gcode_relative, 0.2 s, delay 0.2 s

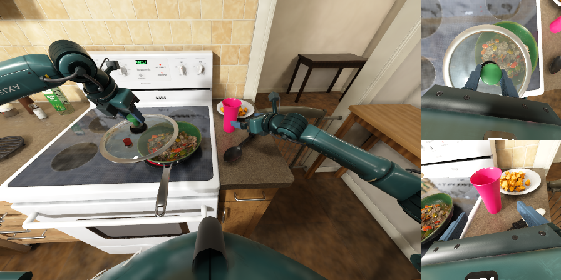R 609 -145 1033, 81 41 -43, 45 -89 0, 110. L 520 250 1100, 41 -10 -91, -27 -96 -1, 40. Base. Head 0 42. Camera 113 0 1368, 74 0 -67, 0 -100 0

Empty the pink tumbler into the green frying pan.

T1 G91 G1 X17.7 Y8.9 Z-6.5
T2 G91 G1 X11.1 Y31.2 Z-2.0 A0.0 B0.1 C0.2 S33.8
